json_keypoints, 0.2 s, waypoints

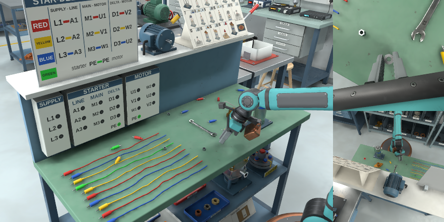R 473 198 34, 31 29 -91, 68 -73 0, 19. Base. Camera -304 1097 811, 70 -53 -48, -60 -80 2
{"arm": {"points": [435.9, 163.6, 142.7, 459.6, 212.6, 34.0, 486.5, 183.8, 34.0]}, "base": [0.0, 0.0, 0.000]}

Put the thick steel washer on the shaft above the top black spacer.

{"arm": {"points": [429.4, 130.2, 188.9, 459.4, 174.4, 80.2, 479.8, 147.8, 80.2]}}
